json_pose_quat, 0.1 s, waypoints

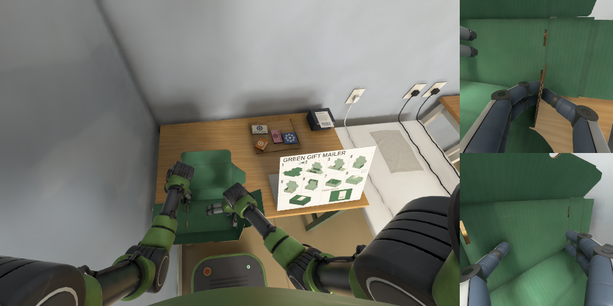R 359 20 49, 1 58 -81, 1 81 58, 89, tips 0 -52 145, 12 54 147, -12 54 147. L 428 169 64, -15 -18 -97, 4 98 -19, 0, tips 0 14 141, 12 0 143, -12 -1 143. Base. Camera 95 -4 1023, 51 -5 -86, -10 -99 0
{"right": {"position": [0.359, 0.020, 0.049], "rotation": [0.004, 0.004, 0.952, 0.307], "gripper": 0.089, "thumb": [0.000, -0.052, 0.145], "index": [0.012, 0.054, 0.147], "middle": [-0.012, 0.054, 0.147]}, "left": {"position": [0.428, 0.169, 0.064], "rotation": [0.075, -0.026, -0.992, 0.094], "gripper": 0.000, "thumb": [0.000, 0.014, 0.141], "index": [0.012, 0.000, 0.143], "middle": [-0.012, -0.001, 0.143]}, "base": [0.000, 0.000, 0.000]}

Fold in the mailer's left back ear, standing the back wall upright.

{"right": {"position": [0.358, 0.010, 0.109], "rotation": [0.000, 0.003, 0.951, 0.309], "gripper": 0.125, "thumb": [0.000, -0.089, 0.134], "index": [0.012, 0.056, 0.147], "middle": [-0.012, 0.056, 0.147]}, "left": {"position": [0.428, 0.168, 0.058], "rotation": [0.080, -0.024, -0.992, 0.093], "thumb": [0.000, -0.005, 0.132], "index": [0.012, 0.017, 0.133], "middle": [-0.012, 0.017, 0.134]}}
